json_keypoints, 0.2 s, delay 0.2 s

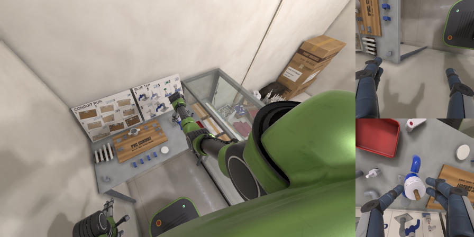R 648 -349 139, -6 16 -98, -36 92 17, 45, tips 0 -32 146, 12 31 147, -12 30 147. L 243 220 194, 43 0 -90, -90 0 -43, 126, tips 0 75 145, 12 -74 147, -12 -74 147. Camera 97 -36 983, 52 -29 -80, -48 -88 0
{"right": {"points": [655.1, -368.8, 256.9, 659.2, -379.1, 133.1, 635.9, -319.5, 144.3], "thumb": [0.0, -31.6, 145.6], "index": [11.5, 30.6, 147.0], "middle": [-11.5, 30.3, 146.9]}, "left": {"points": [190.7, 220.0, 302.0, 176.8, 220.5, 162.2, 308.5, 220.3, 225.5], "thumb": [0.0, 75.2, 145.4], "index": [11.5, -74.1, 146.5], "middle": [-11.5, -74.1, 146.5]}}

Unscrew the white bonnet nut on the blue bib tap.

{"right": {"points": [634.8, -366.4, 257.4, 627.7, -376.0, 133.7, 665.6, -323.9, 144.7], "thumb": [0.0, -31.9, 145.5], "index": [11.5, 30.8, 146.9], "middle": [-11.5, 29.7, 146.9]}, "left": {"points": [190.7, 220.0, 302.1, 176.9, 220.5, 162.3, 308.6, 220.2, 225.5]}}
